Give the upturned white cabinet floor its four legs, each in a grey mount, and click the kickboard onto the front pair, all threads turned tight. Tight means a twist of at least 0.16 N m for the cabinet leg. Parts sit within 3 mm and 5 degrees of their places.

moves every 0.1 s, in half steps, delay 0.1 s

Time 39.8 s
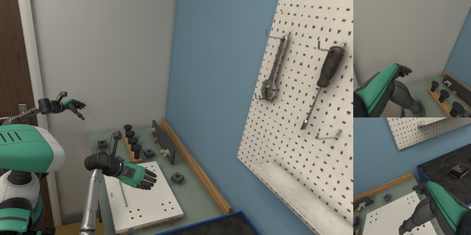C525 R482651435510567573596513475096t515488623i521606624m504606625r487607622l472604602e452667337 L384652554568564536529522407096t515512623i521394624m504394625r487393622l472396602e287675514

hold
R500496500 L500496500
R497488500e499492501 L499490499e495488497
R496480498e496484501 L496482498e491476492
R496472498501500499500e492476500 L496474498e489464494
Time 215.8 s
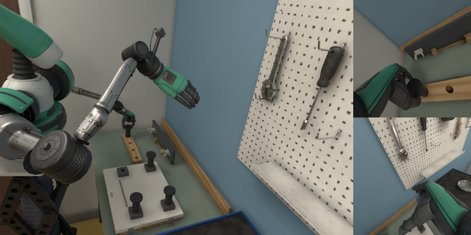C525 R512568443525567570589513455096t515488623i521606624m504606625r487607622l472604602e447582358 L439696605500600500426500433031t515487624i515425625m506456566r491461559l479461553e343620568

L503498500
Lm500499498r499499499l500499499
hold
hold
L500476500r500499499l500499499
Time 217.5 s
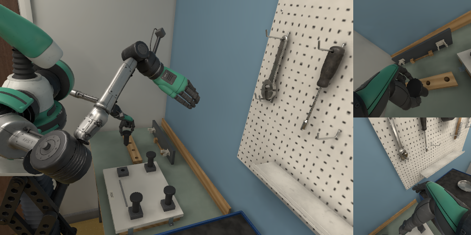C525 R512568443525567570589513455096t515488623i521606624m504606625r487607622l472604602e447582358 L444683559500600500426500433032t515487624i515425625m506455563r490457556l478458551e344624567

L514488396
L512486394
L511488393499502501500
L511488393
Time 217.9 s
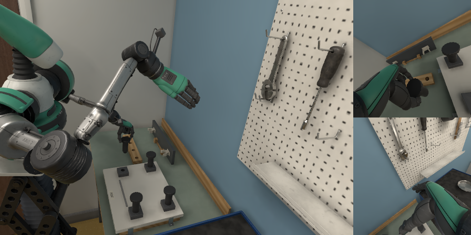C525 R512568443525567570589513455096t515488623i521606624m504606625r487607622l472604602e447582358 L447680536500600500426501433032t515487624i515425625m506455563r490457556l478458551e355634564

L512486394
L512488400
L512492409
L507506437
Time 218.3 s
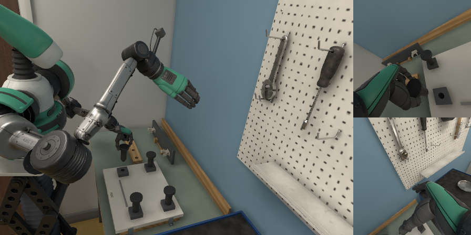C525 R512568443525567569589513455096t515488623i521606624m504606625r487607622l472604602e447582358 L450677514500600500426500433032t515487624i515425625m506455563r490457556l478458551e368649551

L503518465
L501516486
L500506497
hold
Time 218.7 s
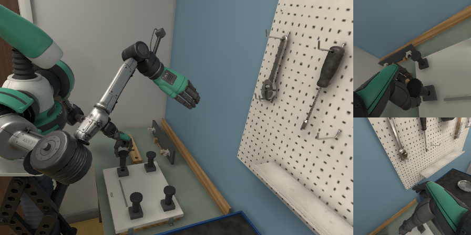C525 R512568443525567570589513455096t515488623i521606624m504606625r487607622l472604602e447582358 L451679504500600500426500433032t515487624i515425625m506455563r490457556l478458551e372653544

hold
hold
hold
L499504501
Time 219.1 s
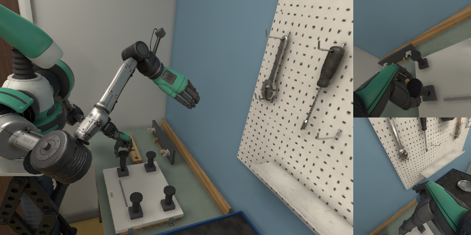C525 R512568443525567570589513455096t515488623i521606624m504606625r487607622l472604602e447582358 L451680504500600500426500433032t515487624i515425625m506455563r490457556l478458551e372653544

L497508500500502497500
L497510500500502494500
L499510501
L499510501
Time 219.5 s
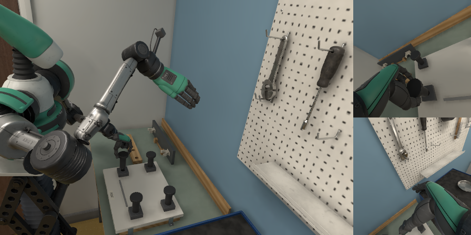C525 R512568443525567570589513455096t515488623i521606624m504606625r487607622l472604602e447582358 L451681504502600500425501434032t515487624i515425625m506455563r490457556l478458551e371653545

L500510500
L500510500
L500508500
L500508500
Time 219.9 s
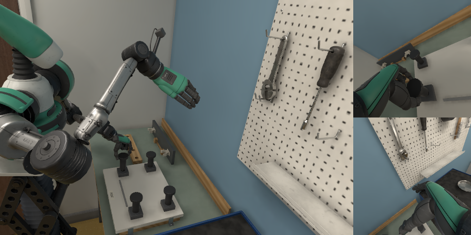C525 R512568443525567570589513455096t515488623i521606624m504606625r487607622l472604602e447582358 L451684504502600500425502434032t515487624i515425625m506455563r490457556l478458551e369653545

L500506500t502478497i502520496
hold
hold
hold
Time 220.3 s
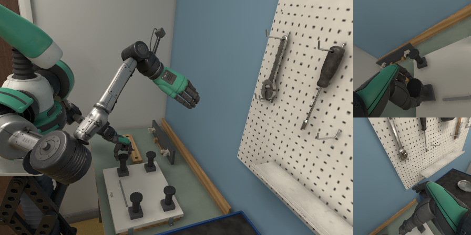C525 R512568443525567570589513455096t515488623i521606624m504606625r487607622l472604602e447582358 L451685504503600500425502434032t515487624i515425625m506455563r490457556l478458551e369653545

L500502503500516500500
L501500501501550501500
L501498501503582500500
L501498501501598499500
